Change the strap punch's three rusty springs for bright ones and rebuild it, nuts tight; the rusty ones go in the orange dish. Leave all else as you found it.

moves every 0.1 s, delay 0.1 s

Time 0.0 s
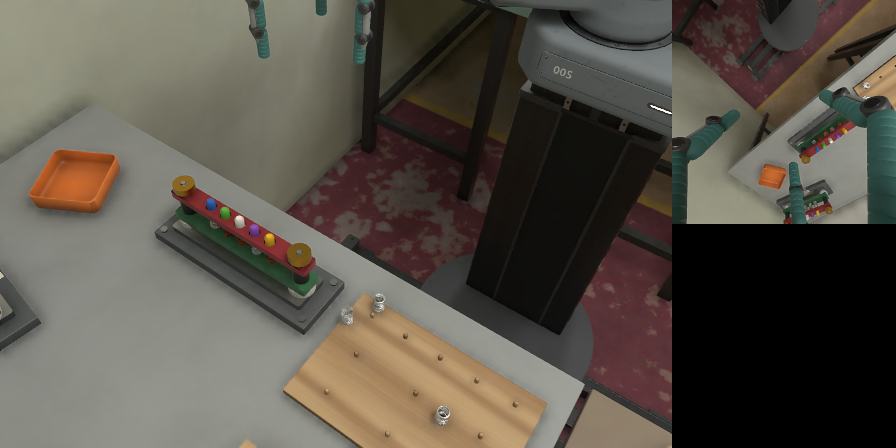C550 R491619428500600500581500442128e540513433

hold
B500497504
B500490513
B500480525
B500470538
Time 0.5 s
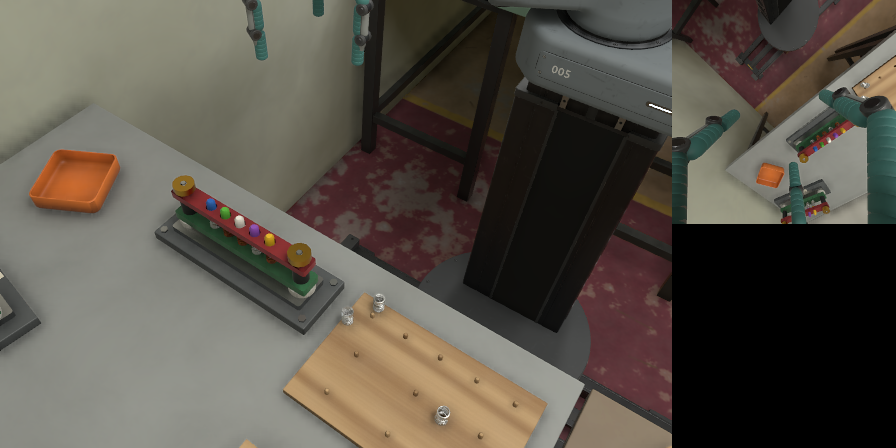C550 R490619426499600501583501444128e539513433

B498461550
B496454559
B495447566
B491443571
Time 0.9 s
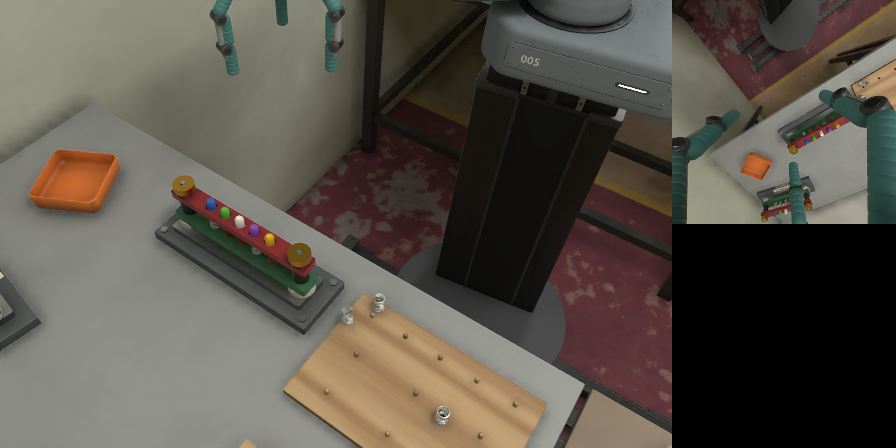C550 R479619420499600501591501458128e528513434

B487442574
B484441575
B481443574
B479448570
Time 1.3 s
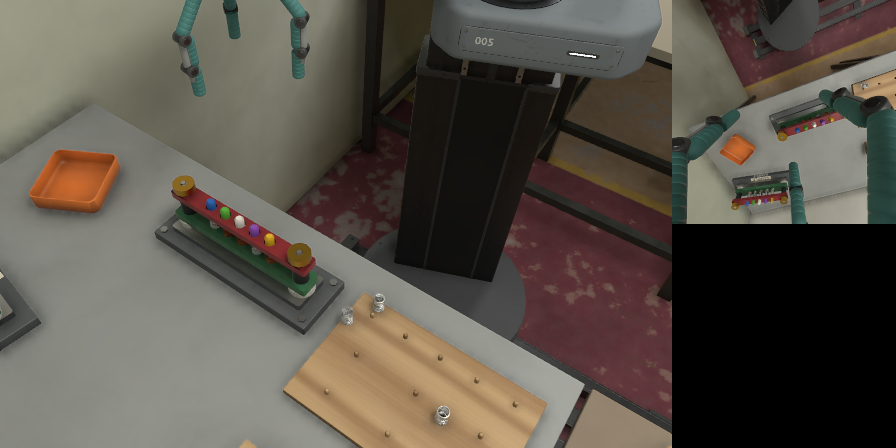C550 R469619414499600501597501477128e513513437

B478454565
B479461556
B482469547
B485478535
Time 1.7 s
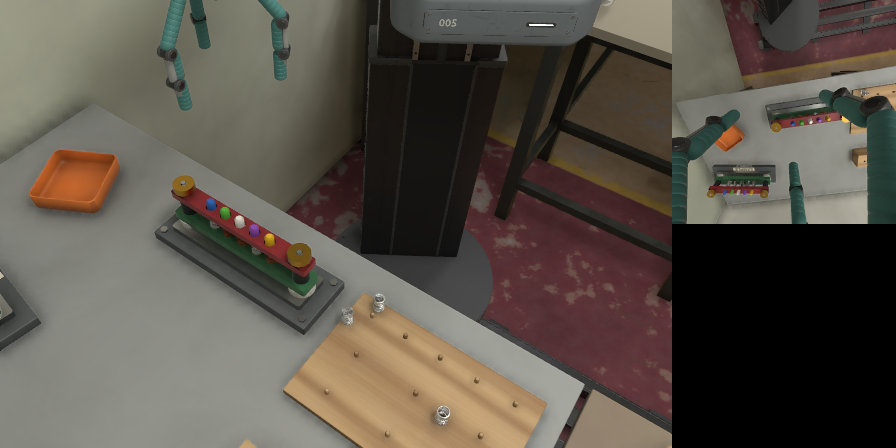C550 R462619409499600500600501498128e501513441

B490486523
B495493511
hold
hold
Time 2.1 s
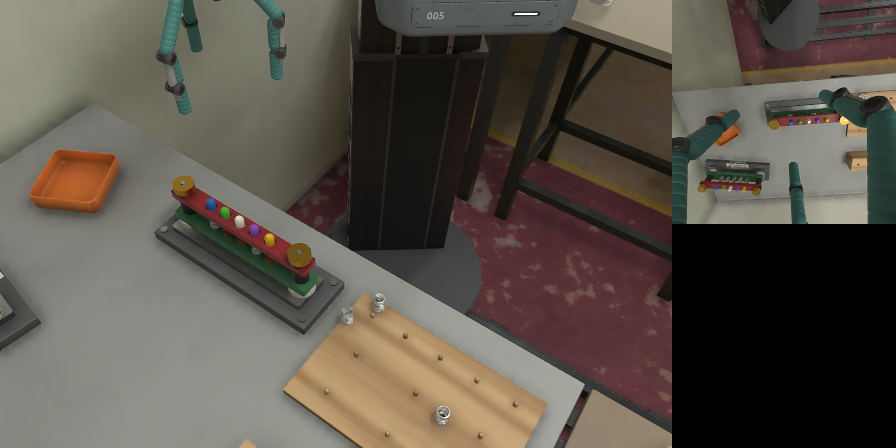C550 R461619408500600500600500504128e497513442

hold
hold
hold
R498503499500513500460
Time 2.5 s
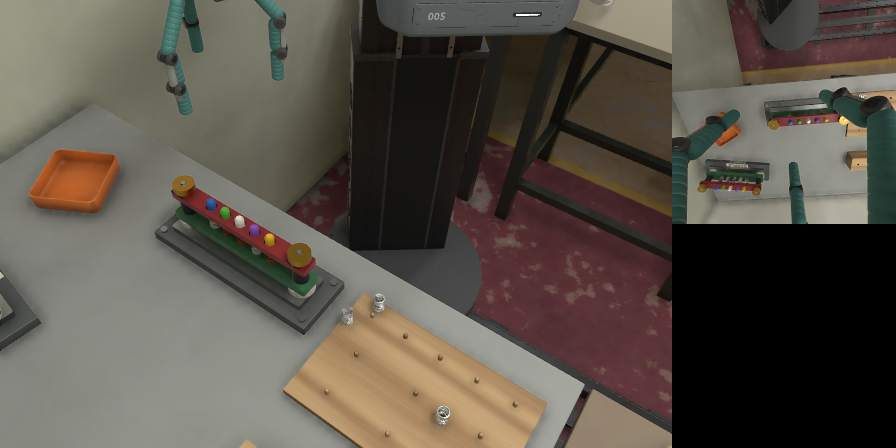C550 R462619408499600500600501504128e498513442

R496507497500527500460
R494509496500538500460
R493511496500545500460
R493511496500548500460
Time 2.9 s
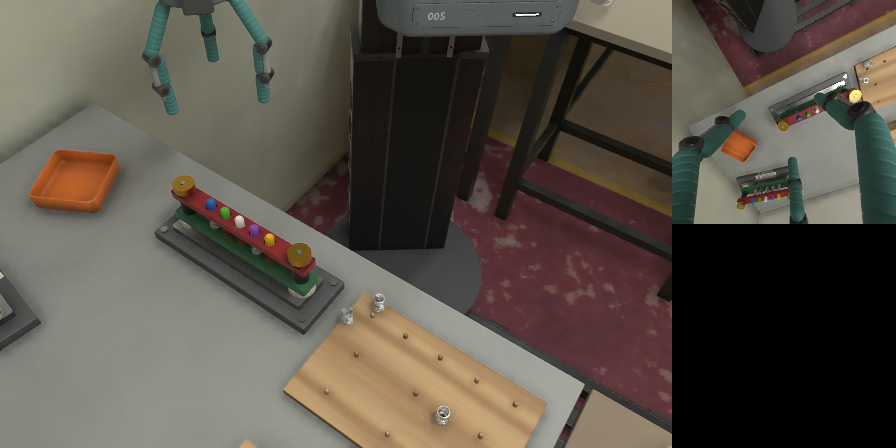C550 R459622407500600500592500460110e496513439

R492511496500549501460
R492512496500549501460
R493512496500548500460
R493511496500549500468
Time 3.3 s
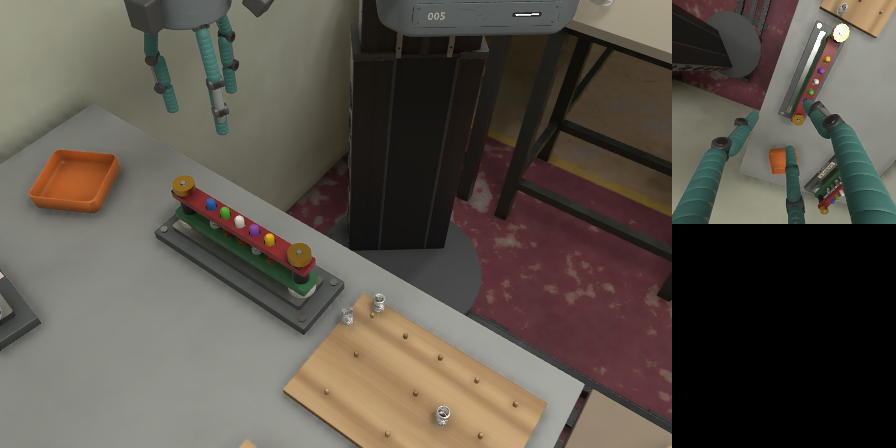C550 R456627405500600500541500409074e493515432

R492511496500549501500
R492511496500548501500
R493511496500549500500
R493511496500549500500
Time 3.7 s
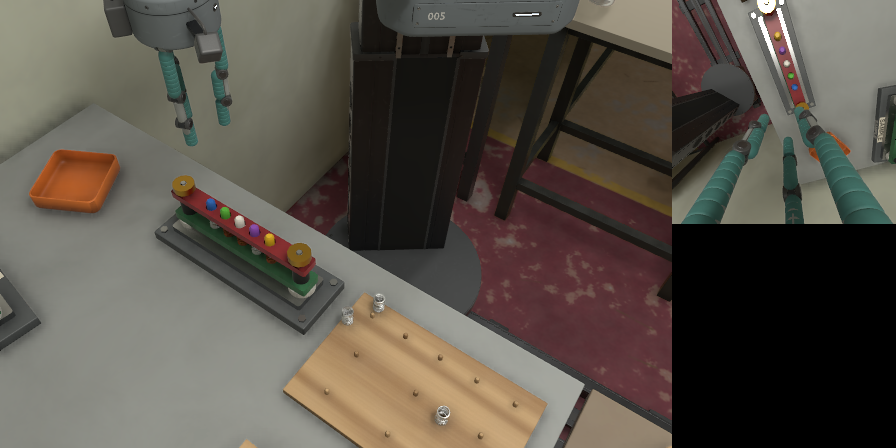C550 R453632403500600500468500405047e490517427

R492512496500549501500
R492512496500548501500
R493511495500549500500
R493511496501549500500
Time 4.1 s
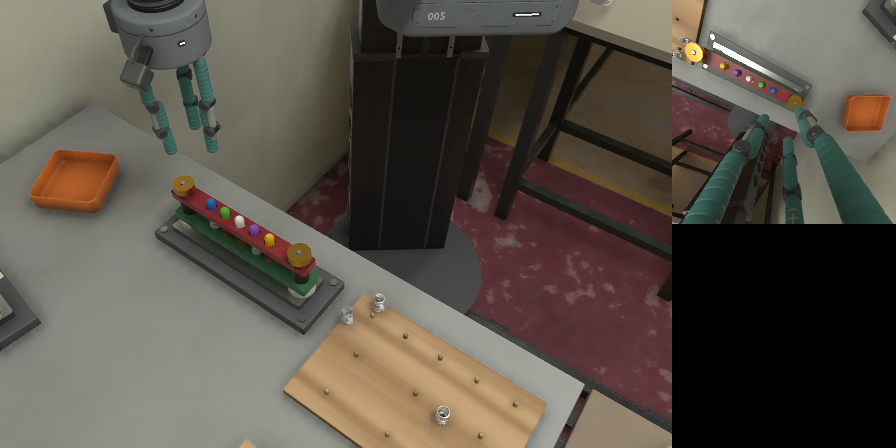C550 R450638402500600500412500452047e486521422

R492512496501549500500
R492512496500548501500
R493511496500549501500
R494511497500549500500
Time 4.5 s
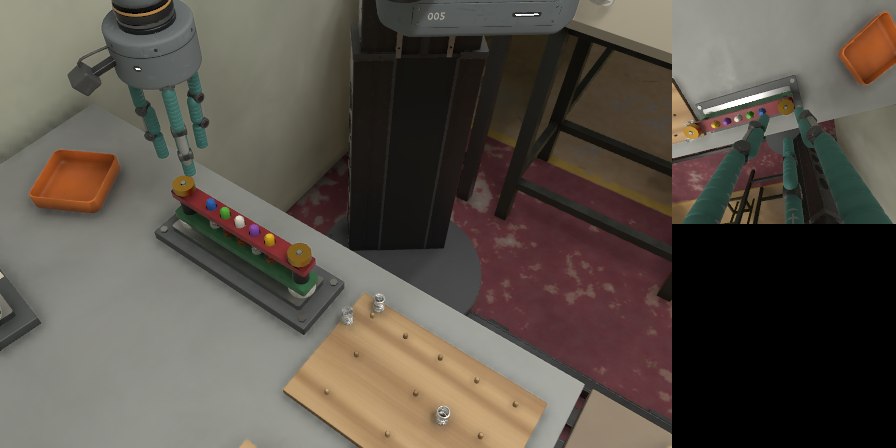C550 R446643400500600500403500524047e483525418

R494512497501548500500
R495511498501541501500
R498509498500530501500
R500505499500517500500
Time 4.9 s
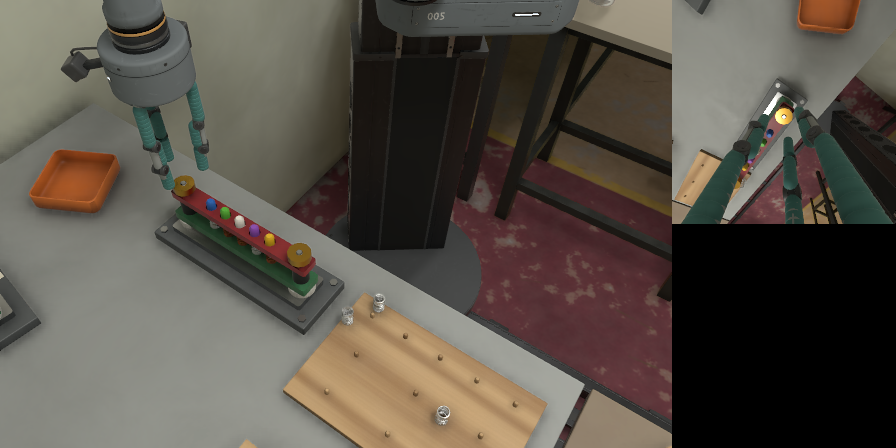C550 R444648399500600500438500578047e480530415

R500501500500506500500
hold
hold
R500505501500504500500
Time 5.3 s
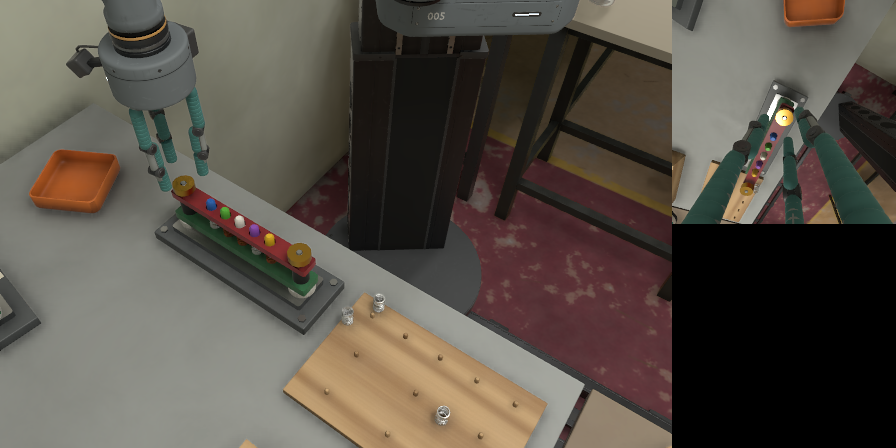C550 R444649399500600500446500584047e480531415

R499511501500508500500
R498513500500508500500e491505498
R499512500500506500500
R499511501
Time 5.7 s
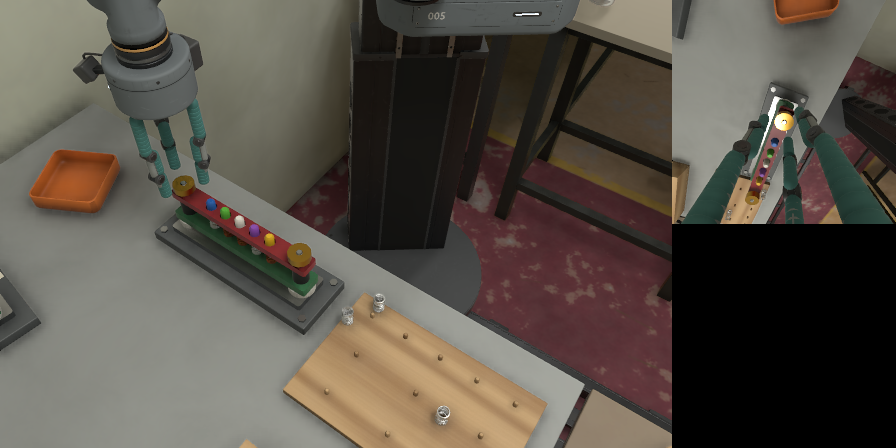C550 R444653399500600500455500589047e478532414

R501509500500501500500
R501506500
R500503500
hold
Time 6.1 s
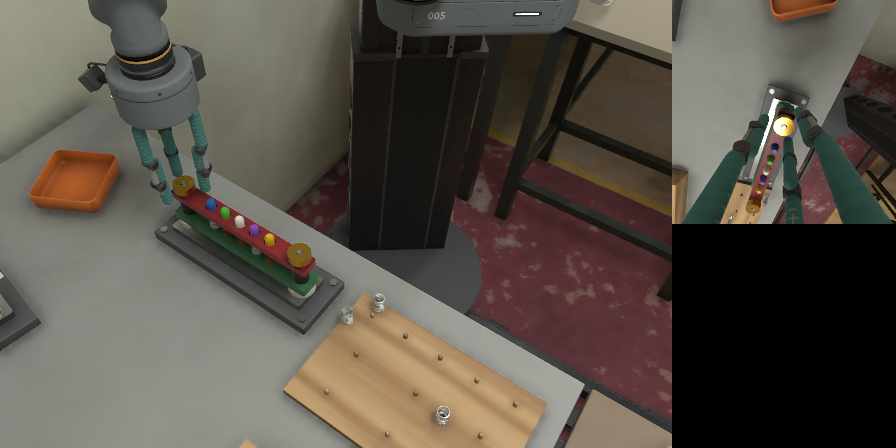C550 R444656399500600500457500590047e476535413

hold
R500500500500500500474
hold
hold
hold
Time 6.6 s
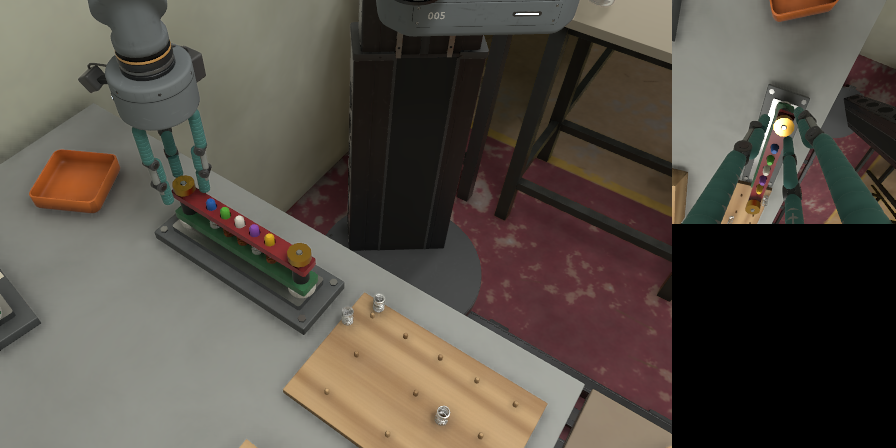C550 R444657399500600500457500590042e475535413

hold
R499500500
hold
hold
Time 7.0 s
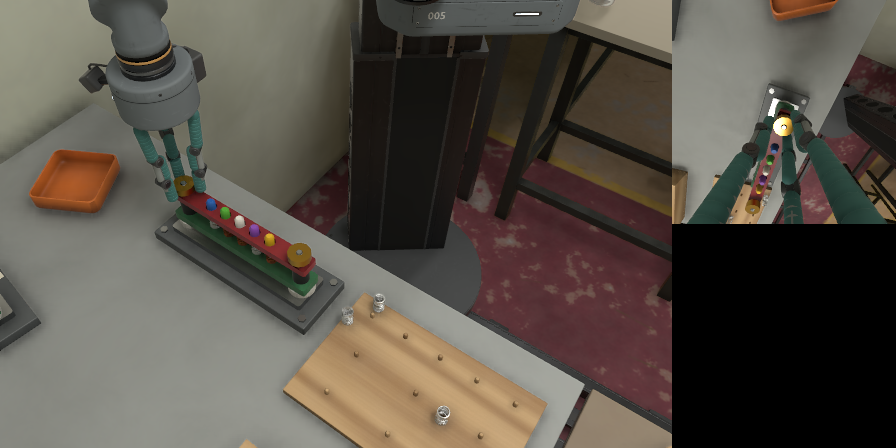C550 R444657399500600500457500590031e476535413

hold
hold
hold
hold
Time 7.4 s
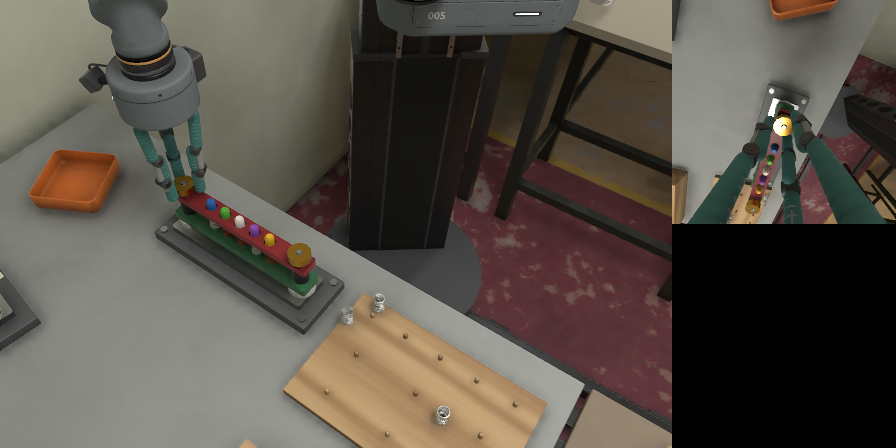C550 R444657399500600500457500590031e475535413

R499500500500477501500
R499500500500453501500
R499500500500443501500
R499500500499442500500
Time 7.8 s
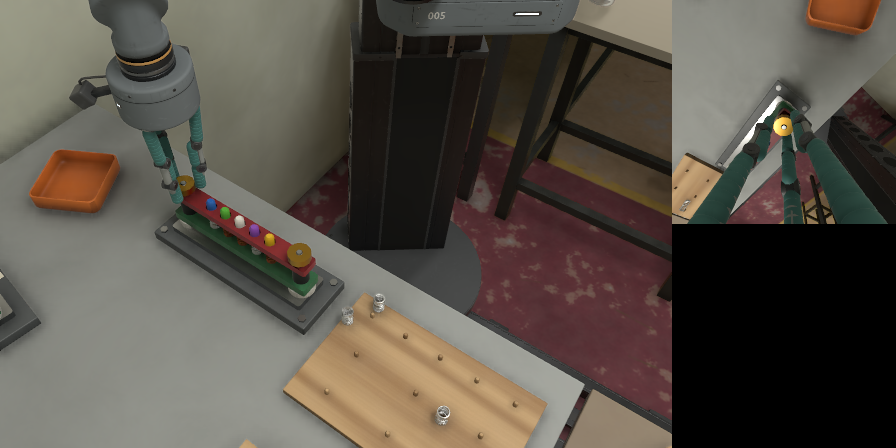C550 R444657399500600500422500562031e475534413

R499500500499441500500
R499500500499441500500
R499500500499441500500
R499500500499441500500
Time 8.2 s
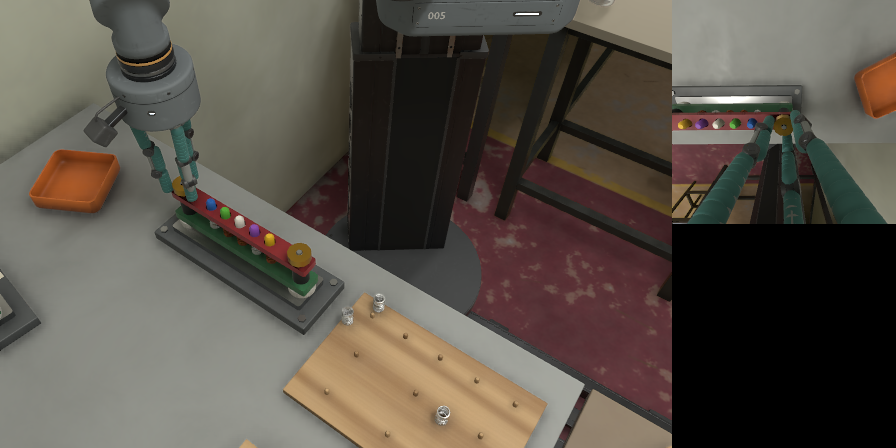C550 R444657399500600501403500477030e473533413

R499500501499441500500
R499500501499441500500
R499500501499441499500
R499500501499441499500
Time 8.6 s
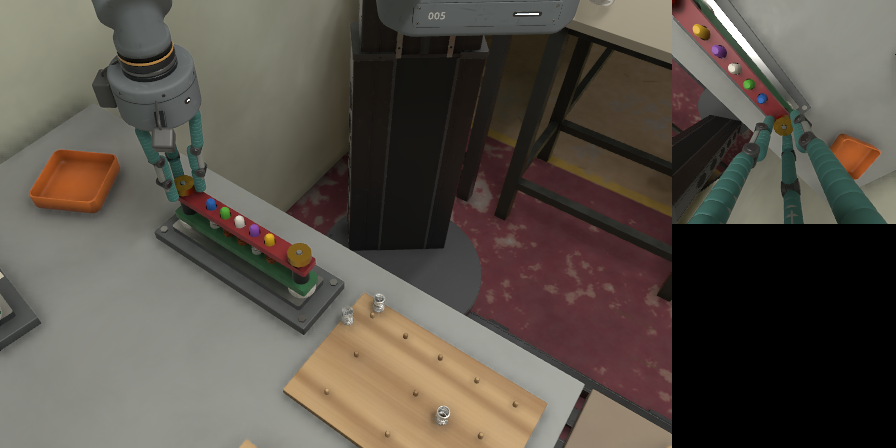C550 R444656399499600501457500410030e472533414

R499500501499441499500
R499500501499441499500
R499500501500442499500
R499500501500441500500
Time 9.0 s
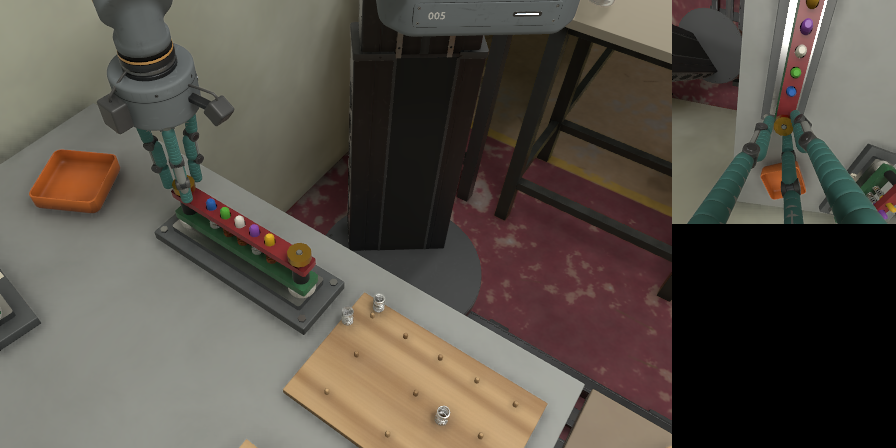C550 R444656399500600500543500410031e470532415

R499500501500440500500e494500507
R499500501500441500500
R499500501500441500500
R499500501500441500500
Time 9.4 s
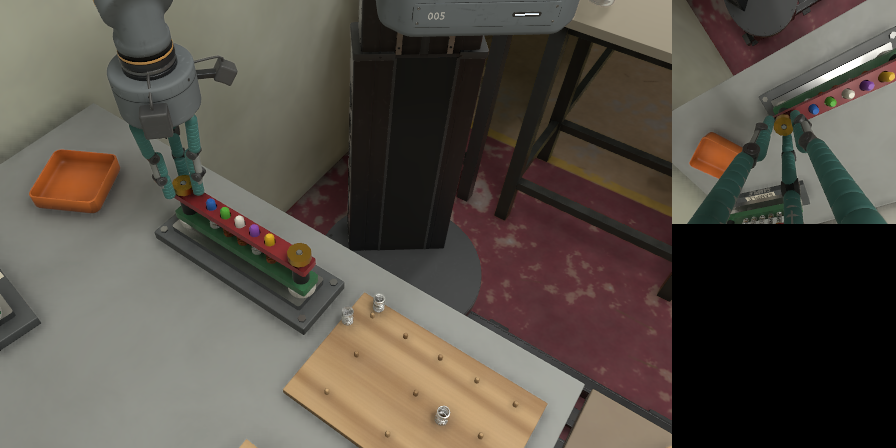C550 R444656399500600500594500467031e468532417

R499500501500441500500
R499500501500440500500
R499500501500441500500
R499500501500442500500
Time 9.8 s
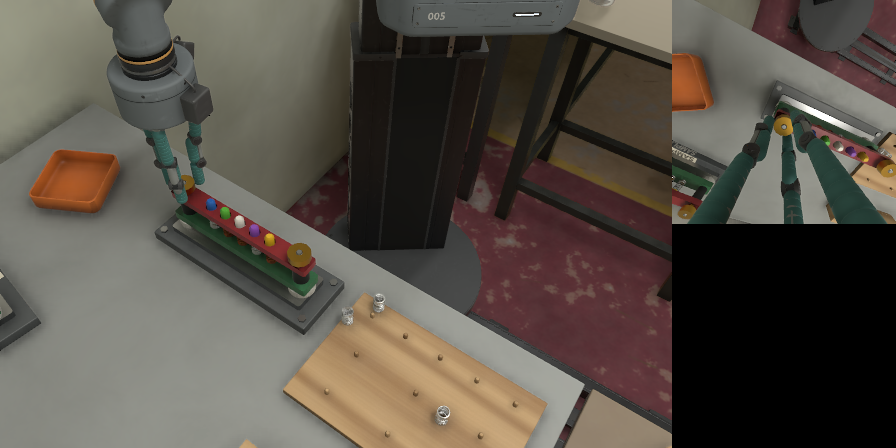C550 R444656399500600500585500553031e467532419

R499500501500441500500
R499500501500441500500
R499500501500442500500
R499500501500447500500
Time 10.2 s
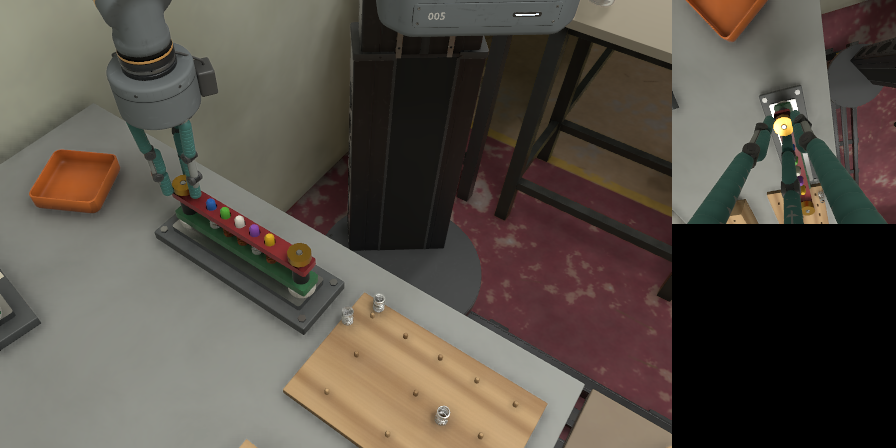C550 R444656399500600500501500600031e467532421

R499500501500467500500
R499500501500489500500
hold
hold
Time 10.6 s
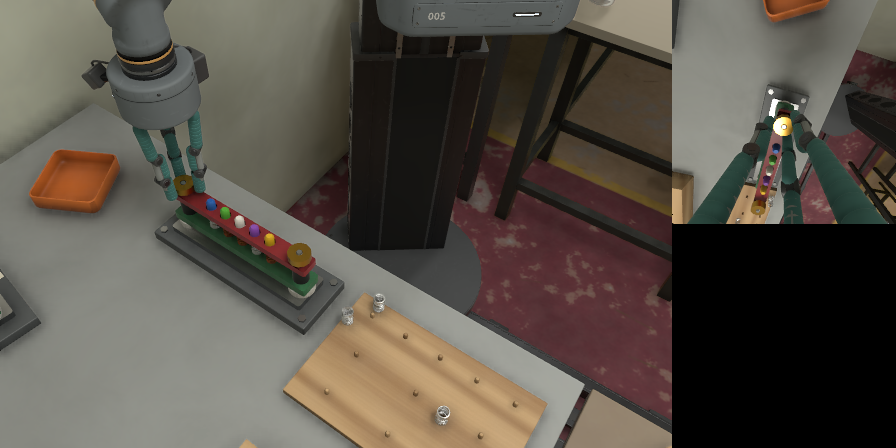C550 R444656399500600500462500592031e467533422

R499500501500501500510
R499500501500501500508
hold
hold
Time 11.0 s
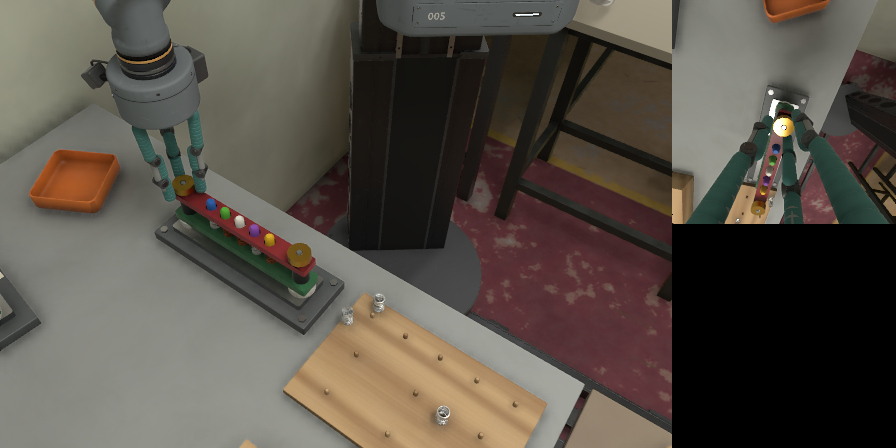C550 R444656399500600500462500592035e467533422

R501500500500504500500
R501500499500523500500
R500500500500543500500
R500500500500554500500
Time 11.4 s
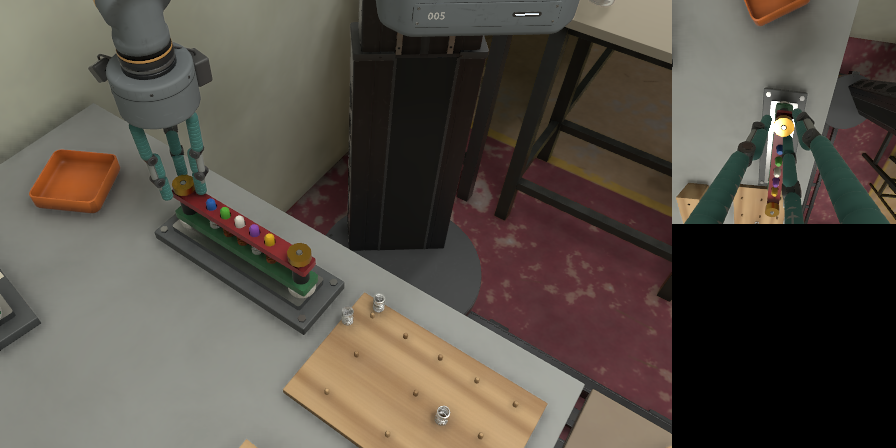C550 R444656399500600500485500599039e467533422

R500500500500558500500
R500500499500560500500
R500500500501560500500
R500500500501559499500
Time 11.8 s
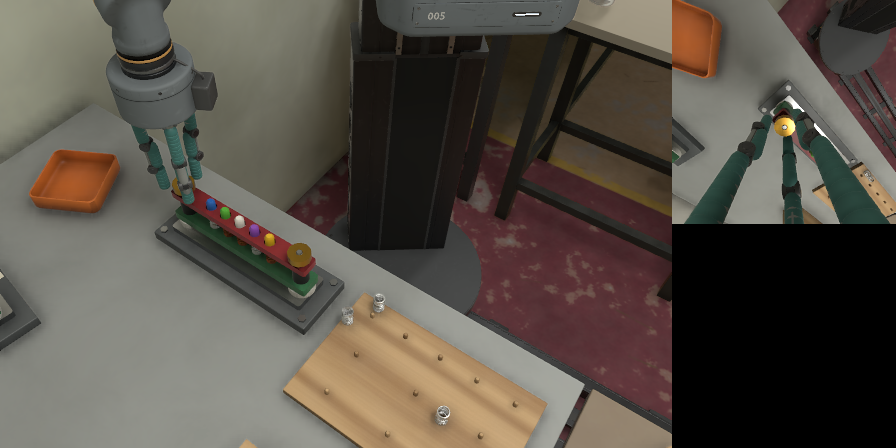C550 R444656399500600500567501575039e467532420

R500500500500558500500
R500500500500558500500
R501500500500559500500
R500500499500560500500
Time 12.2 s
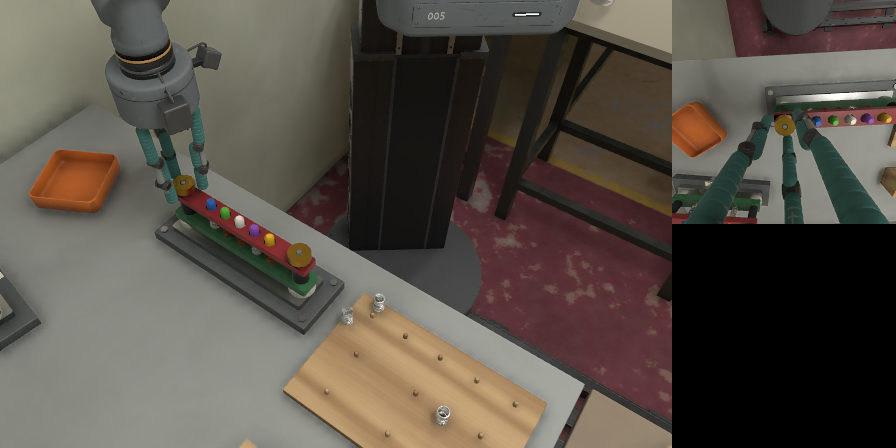C550 R444656399500600500600500507039e468532418

R500500499501559500500
R500500500501559500500
R500500500500558500500
R500500500500559501500
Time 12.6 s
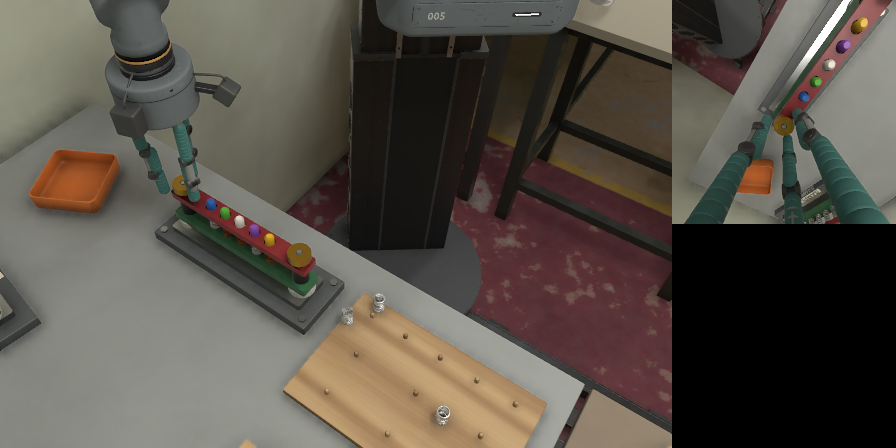C550 R444656399500600500559500419039e469532416

R500500500500559500500
R500500500500559500500
R500500500501559500500
R500500500501559500500
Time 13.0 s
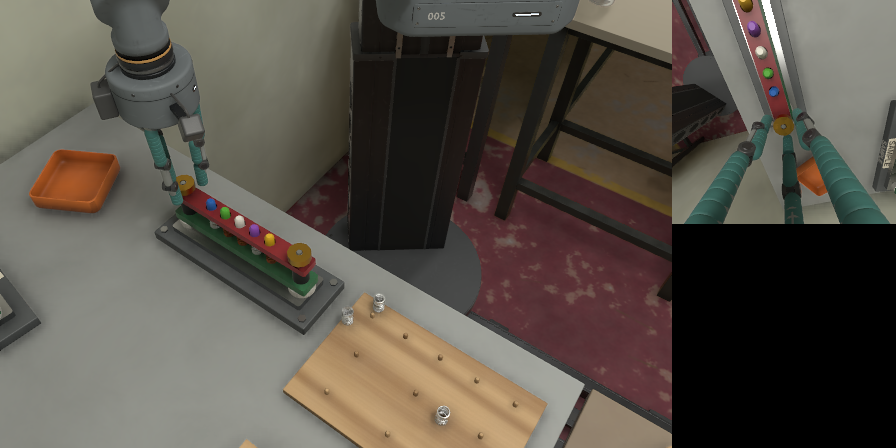C550 R444656399500600500473500404039e471532415

R500500500501559500500
R500500500500559500500
R500500500500559501500
R500500500501558501500e503501498
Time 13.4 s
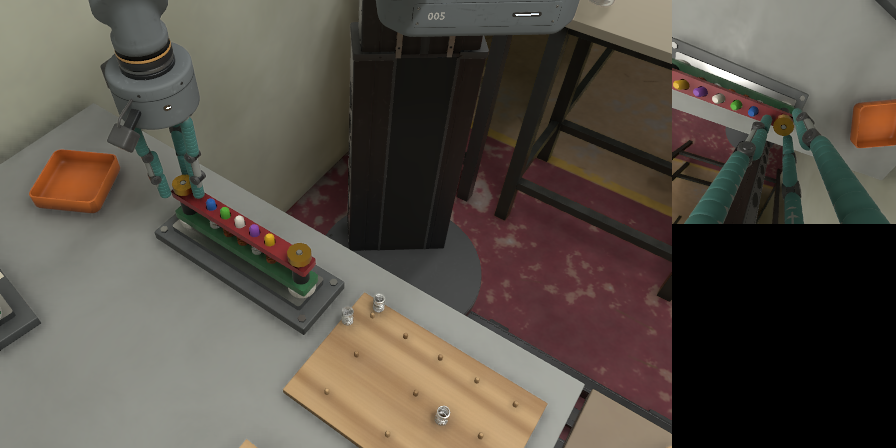C550 R444656399500600499408500461039e472533414

R500500499501558500500
R499500500500559500500
R500500500500559500500
R501500500500557500500
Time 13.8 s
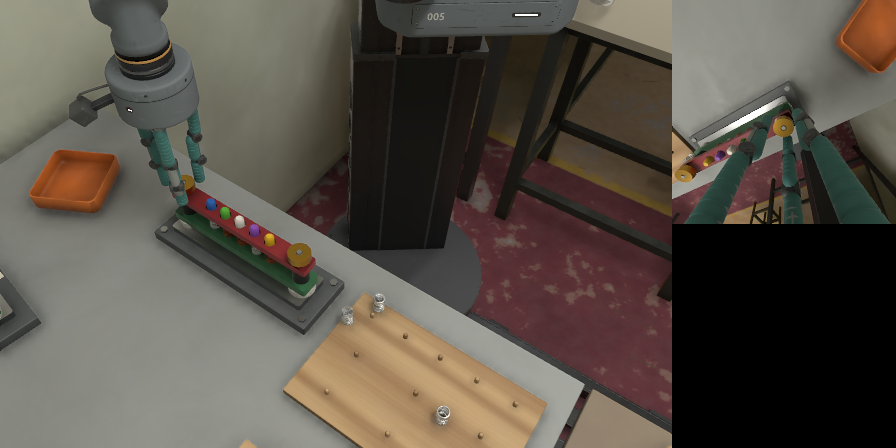C550 R444656399500600500412500547039e474534414

R500500500500551500482
R500500500500532500500
R500500500501514500500
hold
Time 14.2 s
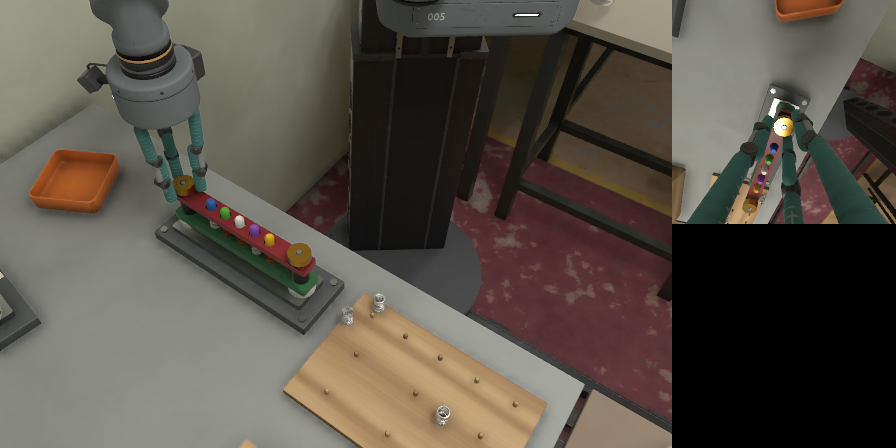C550 R444656399500600500455500589032e476535413

R499500500500500500500
hold
hold
hold
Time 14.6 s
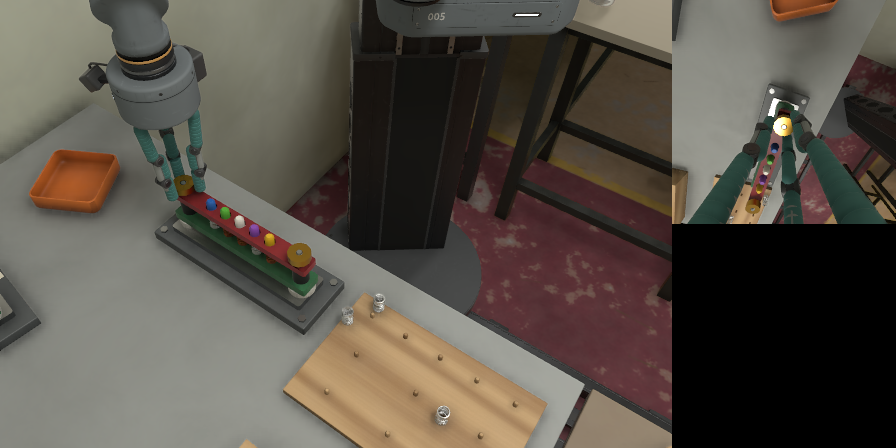C550 R444656399500600500456500590030e476535413

hold
R499500500500477500500
R499500500500453500500
R499500500500443500500
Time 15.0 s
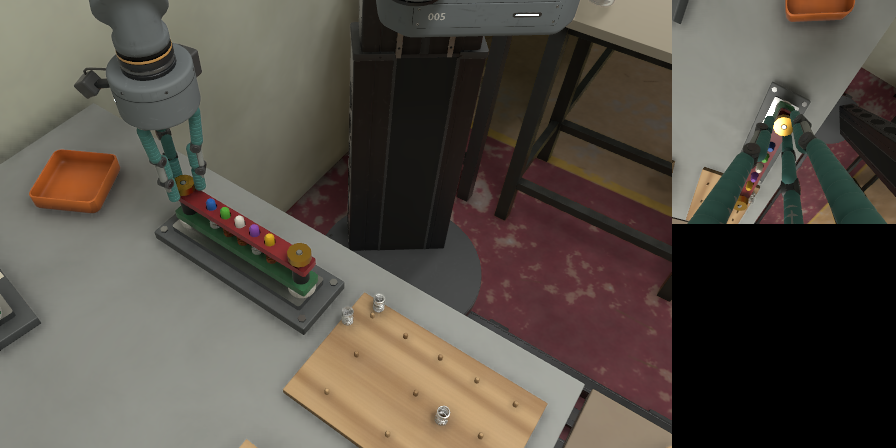C550 R444656399500600500437500578030e476535413

R499500500500441500500
R499500500499440500500
R499500500499440500500
R499500500499441500500
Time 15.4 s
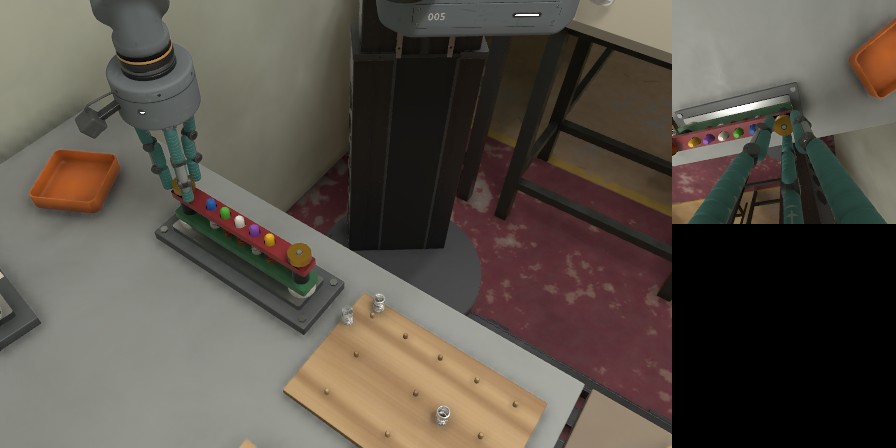C550 R444656399500600500400500500030e474534413

R499500500499440500500
R499500500499441500500
R499500500499440500500
R499500500499441500500e492497505
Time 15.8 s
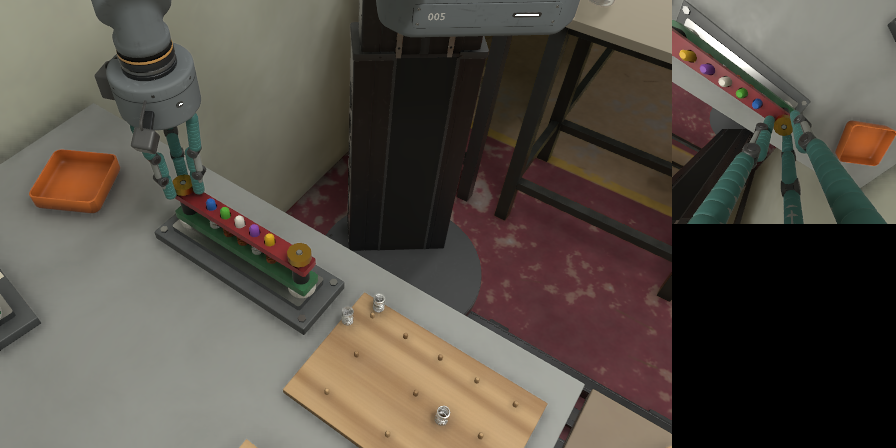C550 R444656399500600500437500422030e473533414

R499500500499441499500
R499500500499441499500
R499500500500440500500
R499500500500440500500
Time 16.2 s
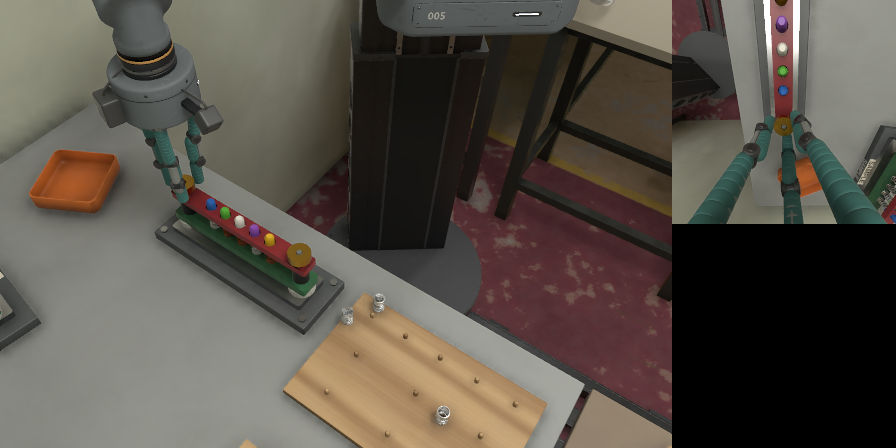C550 R444656399500600500510500401030e470532415

R499500500500441499500
R499500500500441499500
R499500500500441500500
R499500500500440500500
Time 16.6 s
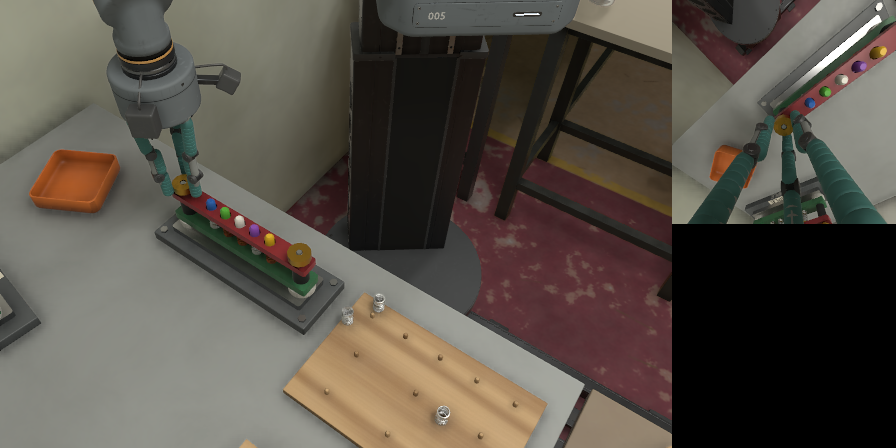C550 R444656399499600500590500456030e469532417

R499499500500440499500
R499499500500441499500
R499499500500441500500
R500498500500441500500
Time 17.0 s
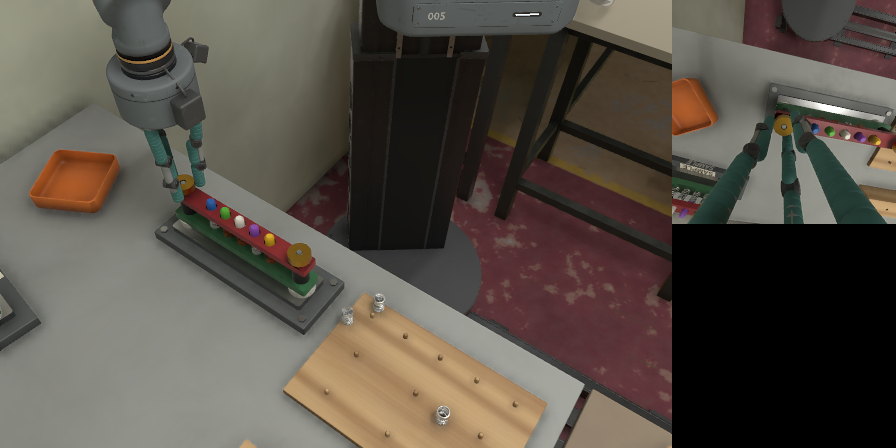C550 R444656399500600500590500543030e468532418

R500498500500441500500
R500498501500440500500
R499497501500441500500
R500497501500443500500
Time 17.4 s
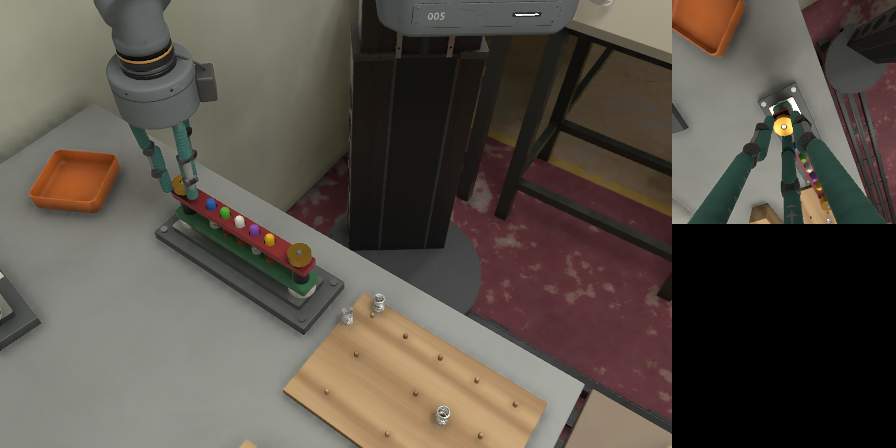C550 R444656399500600500523500597030e467532420

R500497501500448500500
R500497501500468500500
R500497501500488500500
hold
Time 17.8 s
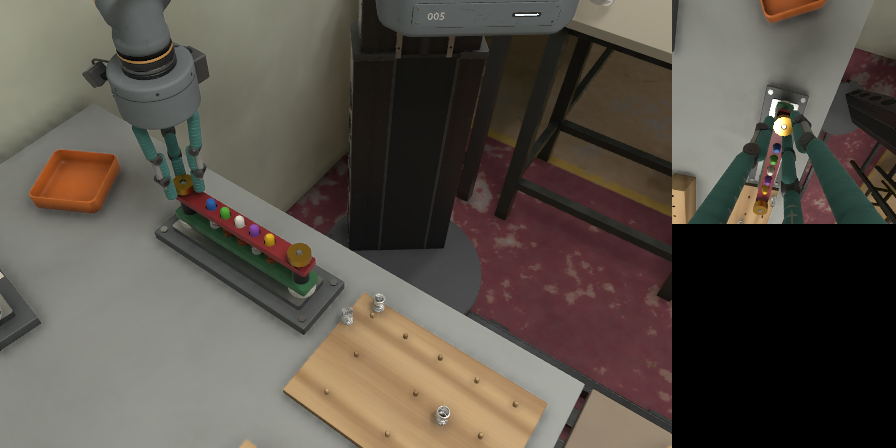C550 R444656399500600500463500593030e467532421

hold
R500497501500501500510
R500497501500501500509
hold
hold
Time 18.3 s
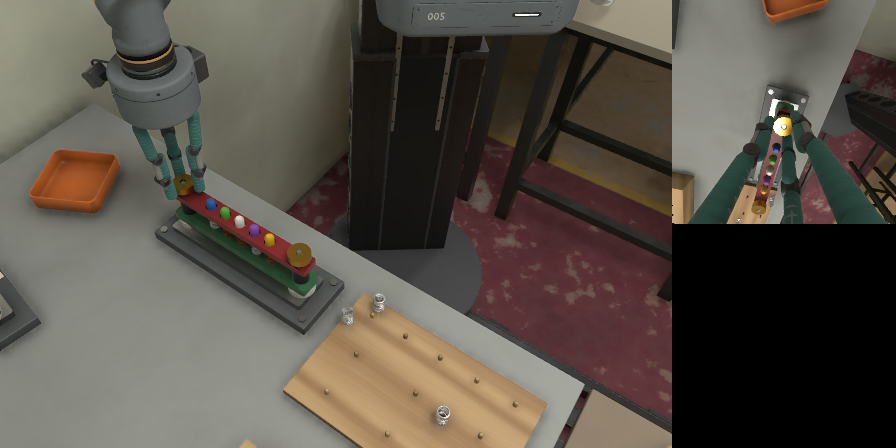C550 R444656399500600500462500593030e467532421

hold
R500500500
R500501499500503500500
R500501500500522500500
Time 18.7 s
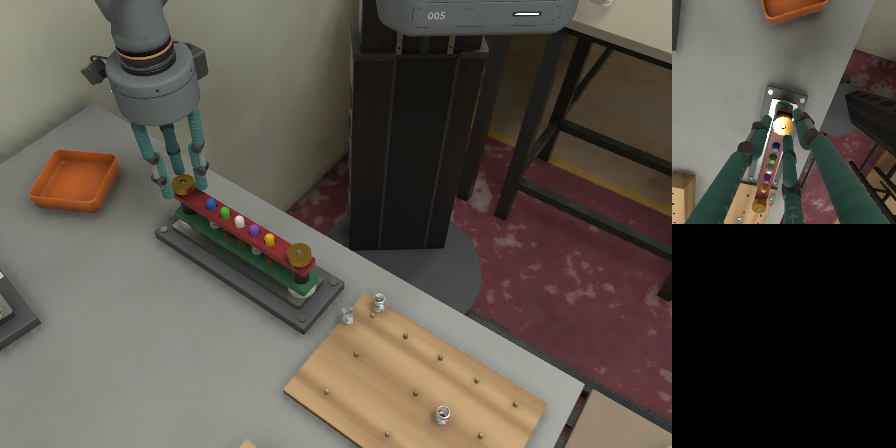C550 R444655399500600500463500593039e467532422

R500500500500543500500
R500500500500555500500
R501500500500558499500
R501500500500559499500
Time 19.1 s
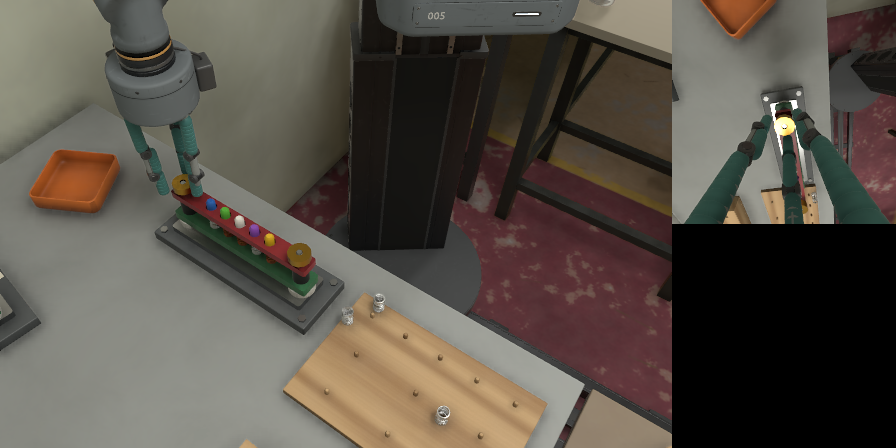C550 R444655399499600500516500599039e467532421

R500501500501558500500
R500501500501559500500
R500500500500559500500
R500500500500559500500
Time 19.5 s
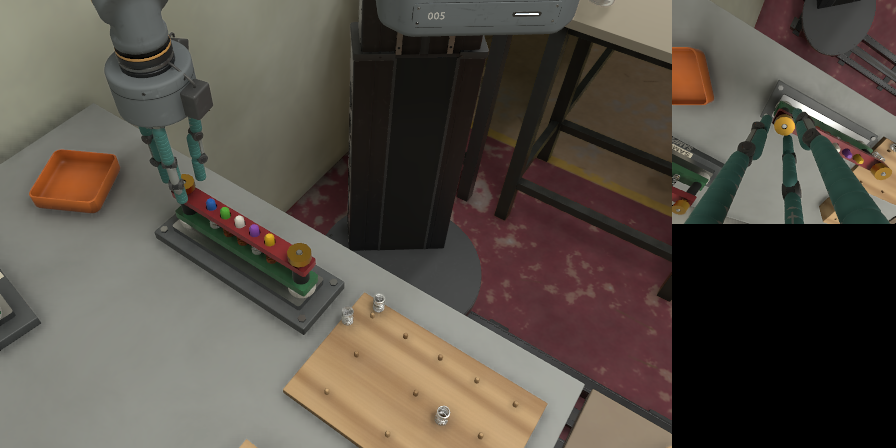C550 R444655399500600500587500549039e468531419

R500500500501559500500
R500500500501559500500
R500500499500559501500
R500500500500559501500
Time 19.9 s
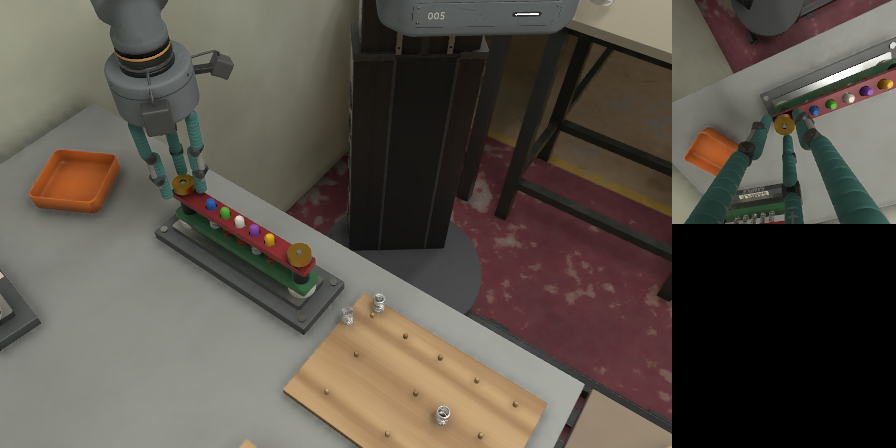C550 R444655399500600500593500463039e469531417

R500500500500559500500
R500501500500560500500
R500501500500559500500e500501499
R500500500500559500500
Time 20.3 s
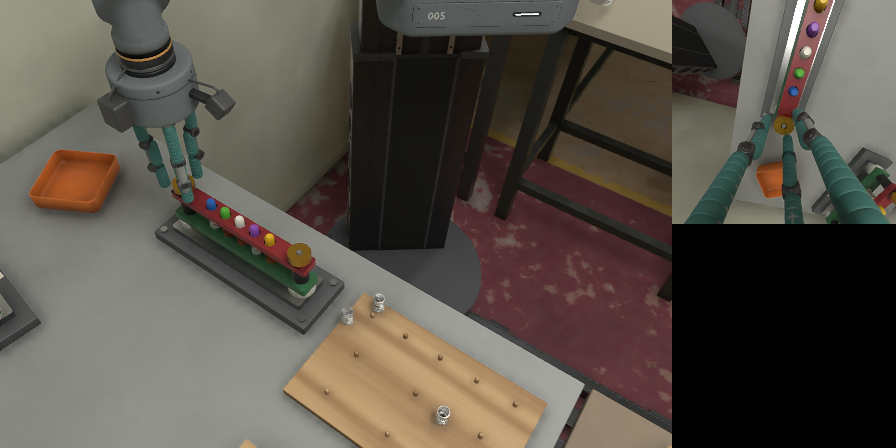C550 R444656399500600500529500404039e470531416

R499500501500558500500
R500500499500558500500
R501500499501559500500
R500500500501559500500
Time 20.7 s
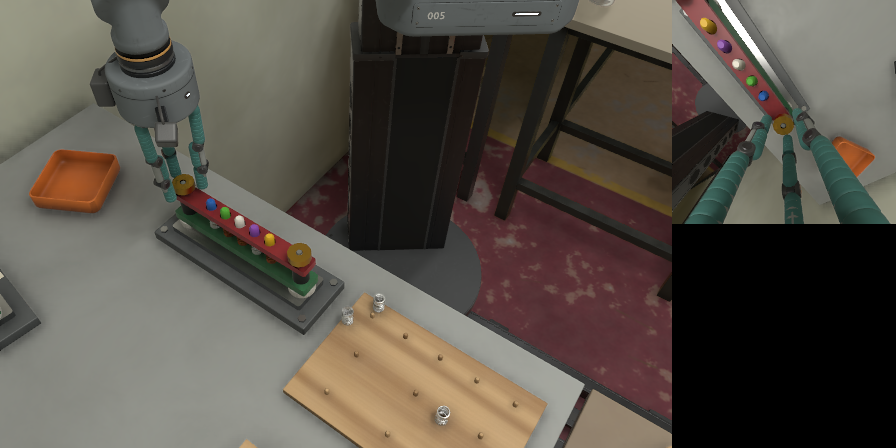C550 R444656399500600499443500418039e471532415

R500500500500559500500
R500500500500559500500
R500500500500559500500
R500500500501559500500
